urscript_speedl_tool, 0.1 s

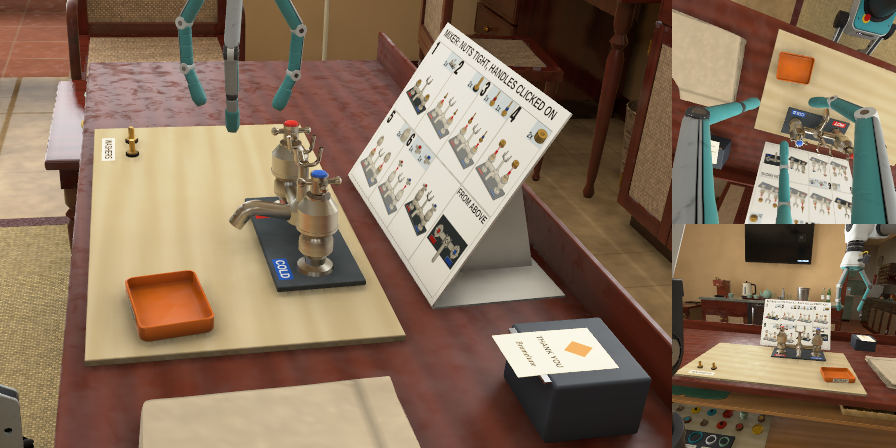R -90 342 946, -1 100 0, 0 0 100, 86, tips 0 -48 200, 43 24 200, -43 25 200. Base. Camera 626, 3 45 89, 100 -6 0

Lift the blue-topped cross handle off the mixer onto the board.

speedl(in_tool([-0.115, 0.154, 0.063, 0.01, 0.01, 0.25]), a=5)
rq_move(162)
set_thumb([0.000, 0.047, -0.020])
set_index([-0.081, -0.048, -0.020])
set_middle([0.060, -0.037, -0.020])
set_base([0.000, 0.000, 0.00])
